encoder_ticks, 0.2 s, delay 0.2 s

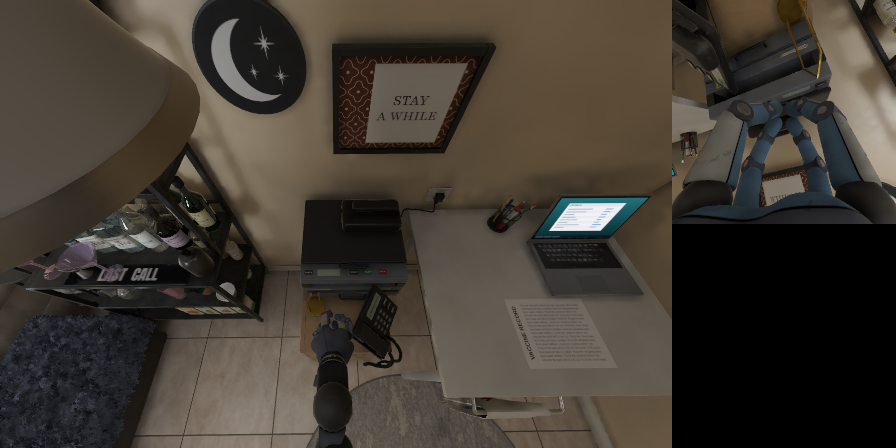R joints -1 -14 117 0 -60 -23, 396 10 279, 70 2 -72, 65 40 64, 12, tips 0 -14 146, 14 0 147, 0 14 146, -14 0 147. Torso joints 470. Base. Head 0 58. Camera 269 0 994, 53 0 -85, 0 -100 0
2032,1893,3384,2046,1370,1790,12,0,-14,146,14,0,147,0,14,146,-14,0,147,470,0,0,2048,2049,2709

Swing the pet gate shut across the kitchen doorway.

2054,1788,3464,2033,1366,1609,12,0,-14,147,15,0,147,0,14,147,-14,0,147,470,0,0,2048,2048,2709
